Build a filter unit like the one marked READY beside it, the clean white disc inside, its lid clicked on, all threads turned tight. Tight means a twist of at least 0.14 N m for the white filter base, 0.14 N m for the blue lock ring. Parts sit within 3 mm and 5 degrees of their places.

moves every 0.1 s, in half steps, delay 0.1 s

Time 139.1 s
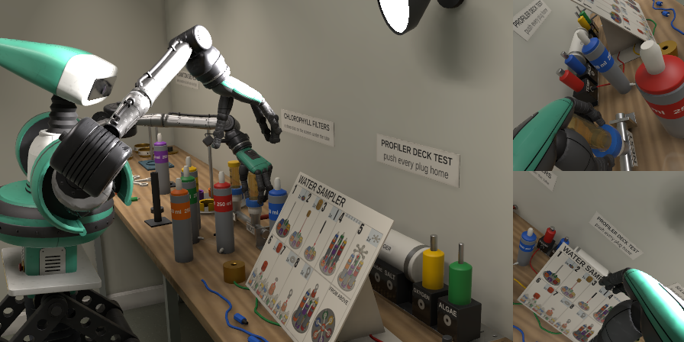C513 R491552566500600501591499541096t515488623i521606624m504606625r487607622l472604602e436542488 L494617686501600501434500575042t516481624i525424626m506425625r490457556l478458551e396563720

L501500502498558501500e546512475
L501500502498556501500
L502500499498556501500
L502500499498558501500
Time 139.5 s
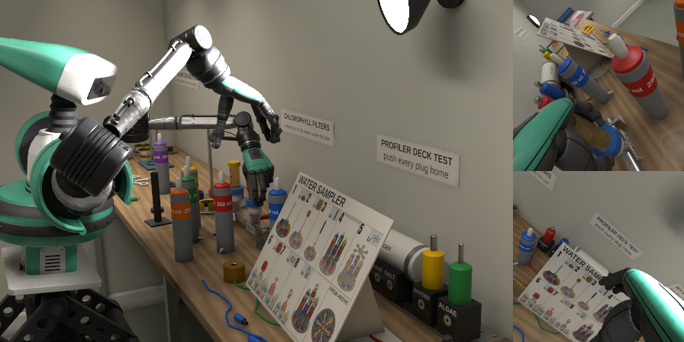C513 R491552566500600500591499541096t515488623i521606624m504606625r487607622l472604602e436542488 L494617686501600500472500596042t517481624i525424626m506425625r490457556l478458551e405566715

L500500500500558503500
L499498498500552503500t497470491i498518496e552498456
L499498498498532501500
L499498498500512500500
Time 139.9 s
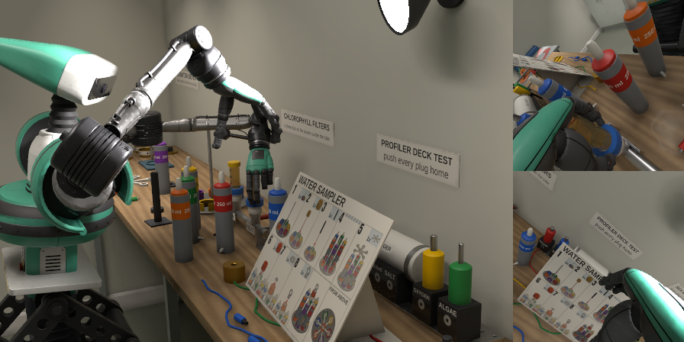C513 R492552566500600500591499541096t515488623i521606624m504606625r487607622l472604602e436542488 L494617686500600500509500600041t519481624i524424626m505425625r490457556l478458551e417567707

Lt494470491
hold
hold
L500498500500504500500
L497498500500516500500t493469490
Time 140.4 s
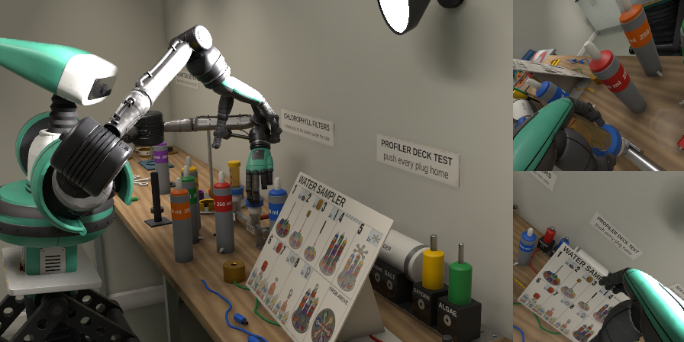C513 R492552567500600500591499541096t515488623i521606624m504606625r487607622l472604602e436542488 L494617686500600500511500599041t519481624i524424626m505426625r490457556l478458551e418567706

L497498500500528500500
L499498498500522500500
Lt491469490m502515495
L497500500500506500500
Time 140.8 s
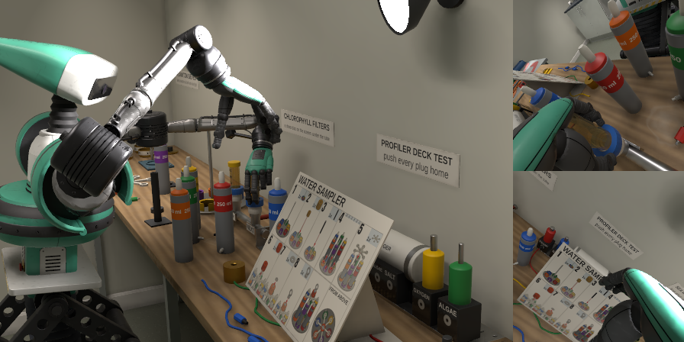C513 R492552567500600500591499541096t515488623i521606624m504606625r487607622l472604602e436542488 L494617686500600500522500597041t520481624i524424626m504426625r490457556l478458551e421567703

hold
Lt489469490
Lt496477495i499513498m502511497
Lt496492498i500505499m501504499
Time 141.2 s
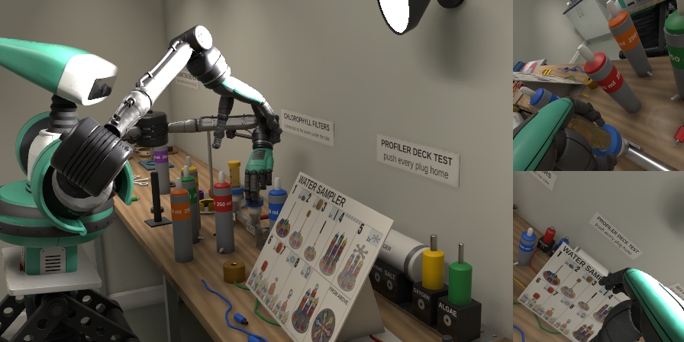C513 R492552567500600500591499541096t515488623i521606624m504606625r487607622l472604602e436542488 L494617686500600500523500597041t520481624i524424626m505426625r490457556l478458551e421567702

Lt500501500i500499500m500499500
Lt499501500
L498498501t499501500i500498500m500498500
Lt499501500i500498500m500498500
